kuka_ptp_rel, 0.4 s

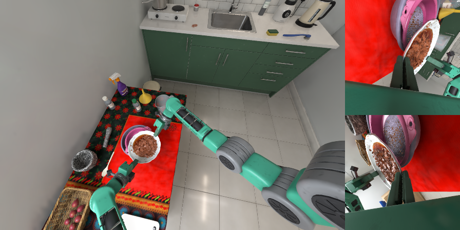R joints 10 -12 66 26 79 -107 21, 479 -150 127, 2 71 -71, -2 -70 -71, 4. L joints -7 -38 84 31 67 -74 30, 454 23 127, 23 -67 -70, 23 -67 71, 4. Torso joints 476. Base. Camera 242 -49 850, 31 -36 -88, -75 -66 0

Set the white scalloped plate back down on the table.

R: PTP_REL {A1 -7.69, A2 -17.77, A3 7.50, A4 11.37, A5 -4.31, A6 12.52, A7 5.29}
R: GRIP(0.4)
L: PTP_REL {A1 9.98, A2 0.92, A3 -0.01, A4 -1.04, A5 6.17, A6 -14.45, A7 -7.02}
L: GRIP(0.0)
